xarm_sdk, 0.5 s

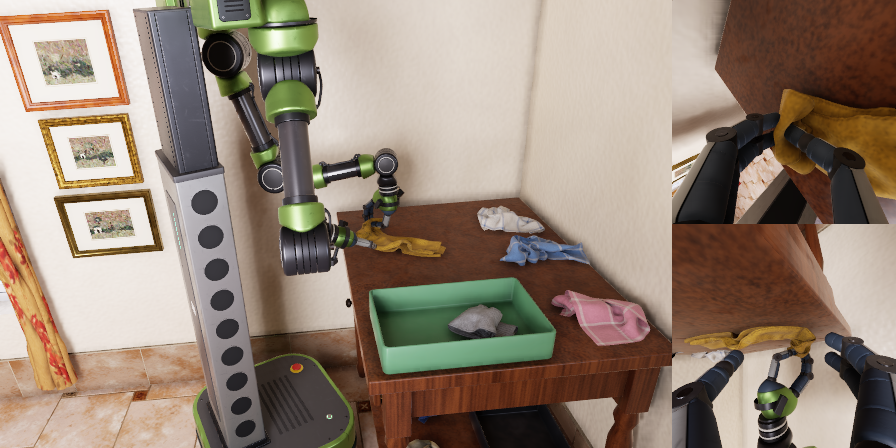R 319 -64 823, 69 46 -56, -55 84 0, 89, tips 0 -54 145, 12 52 147, -12 53 146. L 444 56 811, -14 55 -83, 19 -80 -56, 2, tips 0 8 141, 12 -11 146, -12 -11 145. Base. Camera -327 -1252 1542, 39 81 -43, 89 -46 -5
right.set_servo_cartesian([318.7, -63.5, 823.5, -179.9, 56.1, -146.7])
right.set_gripper_position(602)
right.move_thumb(0.0, -53.8, 145.4)
right.move_index(11.5, 52.4, 146.9)
right.move_middle(-11.5, 52.8, 146.4)
left.set_servo_cartesian([444.0, 56.1, 810.6, -145.7, 0.2, 13.6])
left.set_gripper_position(13)
left.move_thumb(0.0, 8.2, 141.2)
left.move_index(11.5, -11.1, 145.6)
left.move_middle(-11.5, -10.6, 145.4)
base.move(0.0, 0.0, 0.0)

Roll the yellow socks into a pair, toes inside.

right.set_servo_cartesian([318.7, -63.6, 823.5, -180.0, 56.2, -146.7])
right.set_gripper_position(601)
right.move_thumb(0.0, -54.0, 146.1)
right.move_index(11.5, 52.7, 146.9)
right.move_middle(-11.5, 52.6, 147.1)
left.set_servo_cartesian([448.3, 36.5, 804.5, -126.2, 0.0, 13.7])
left.set_gripper_position(0)
left.move_thumb(0.0, -12.9, 129.0)
left.move_index(11.5, 10.9, 134.5)
left.move_middle(-11.5, 9.7, 135.0)
